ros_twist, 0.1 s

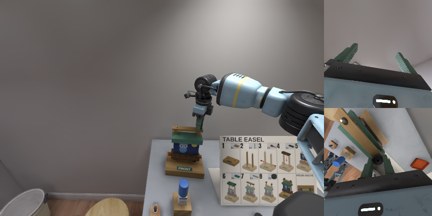R 540 -423 277, 0 0 -100, 55 -84 0, 28. L 579 284 776, 93 -37 -4, 26 70 -66, 110. Base. Camera 119 -37 655, 81 -36 -46, -41 -91 0

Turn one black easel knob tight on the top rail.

right_twist: {linear: {x: -0.001, y: -0.002, z: -0.003}, angular: {x: 0.03, y: -0.03, z: -2.18}}
right_gripper: {position: 0.000}
left_twist: {linear: {x: 0.000, y: 0.000, z: 0.000}, angular: {x: 0.00, y: 0.00, z: 0.00}}
left_gripper: {position: 0.110}
cmd_vel: {linear: {x: 0.000, y: 0.000}, angular: {z: 0.00}}
